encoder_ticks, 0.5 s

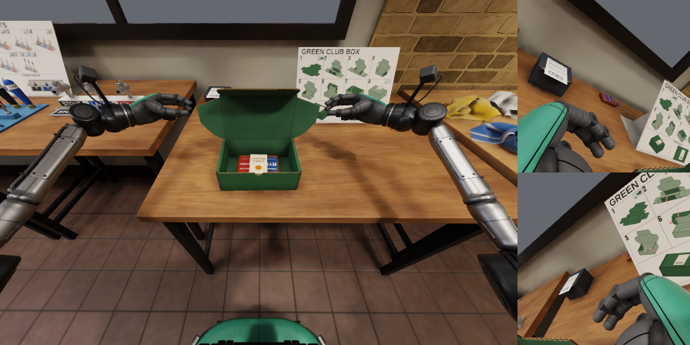R joints 50 41 -17 79 103 -51 26, 669 -214 188, 8 97 -24, 100 -8 0, 28, tips 15 25 125, 24 68 125, 6 68 125, -10 40 67, -21 39 60. L joints 51 46 -22 80 109 -46 25, 668 217 189, 9 -97 -24, -100 -9 -1, 28, tips 16 -25 124, 24 -69 126, 6 -68 125, -10 -40 66, -21 -39 59. Torso joints 172. Base. Head 0 34. Camera 182 0 434, 68 0 -73, 0 -100 0
2613,2517,1858,2951,3223,1469,2348,28,15,25,125,24,68,125,6,68,125,-10,40,67,-21,39,60,2627,2569,1794,2961,3292,1521,2330,28,16,-25,124,24,-69,126,6,-68,125,-10,-40,66,-21,-39,59,172,0,0,2048,2048,2440

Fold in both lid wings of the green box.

2617,2503,1837,2974,3193,1496,2381,28,15,26,125,24,68,125,6,68,125,-11,40,66,-21,39,60,2617,2541,1803,2990,3233,1532,2374,28,15,-25,124,24,-69,126,6,-68,125,-10,-40,66,-21,-38,59,172,0,0,2048,2047,2439
